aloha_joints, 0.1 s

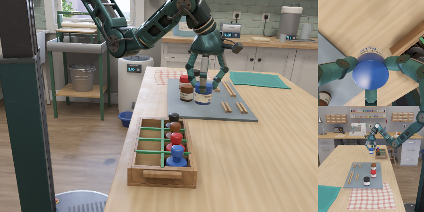R joints 56 37 92 32 -100 140, 407 -383 1021, 1 0 -100, -100 3 -1, 43, tips 0 -30 152, 26 15 152, -26 15 152. Torso joints 734. Base. Camera 36 -1094 1251, 30 89 -35, 95 -30 4
[0.981, 0.637, 1.610, 0.567, -1.753, 2.435, 0.29, 0.000, -0.030, 0.152, 0.026, 0.015, 0.152, -0.026, 0.015, 0.152, 0.734, 0.000, 0.000, 0.000]

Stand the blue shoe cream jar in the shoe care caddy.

[1.084, 0.654, 1.580, 0.543, -1.723, 2.454, 0.19, 0.000, -0.017, 0.147, 0.009, 0.005, 0.145, -0.010, 0.005, 0.145, 0.734, 0.000, 0.000, 0.000]
